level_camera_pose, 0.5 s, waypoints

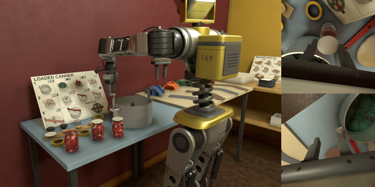R 118 212 1252, 0 100 1, -88 0 -47, 41. L -178 319 1280, 0 100 0, 30 0 96, 51. Base. Camera 469, 0 24 97, 100 0 0
R530553563500600501412500453041 L455580570500600500530500596051 B500500500

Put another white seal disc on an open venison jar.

L455582570500600500530500596049
